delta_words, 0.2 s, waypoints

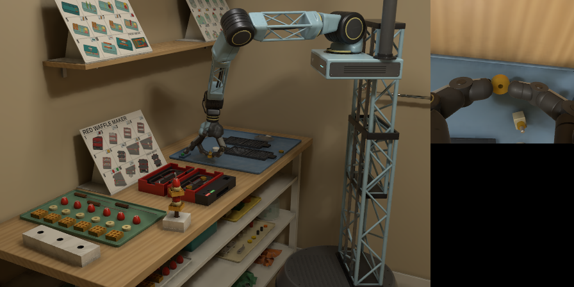R -27 776 2334, -8 100 3, -91 -8 40, 17, tips 0 -24 158, 30 115 165, 0 17 160, -30 113 166. Camera 825, 0 29 96, 100 0 0

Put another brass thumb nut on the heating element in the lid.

R left 25 up 33 near 37 ccw 6 close 15t500506498i500499501m500491496r500495503
